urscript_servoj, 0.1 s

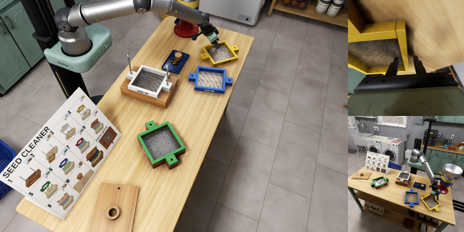R joints -21 69 27 60 -34 27 6, 684 450 21, 35 35 -87, -71 70 -1, 40. Torso joints 528. Base. Camera 953 -800 1052, -22 53 -82, 91 41 1
servoj([-0.3593, 1.2043, 0.4689, 1.0474, -0.5930, 0.4753, 0.0992])
rq_move(161)
set_torso([0.528])
set_base([0.000, 0.000, 0.0000])

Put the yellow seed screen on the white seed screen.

servoj([-0.3465, 1.2062, 0.4826, 1.0544, -0.5901, 0.4696, 0.0818])
rq_move(254)
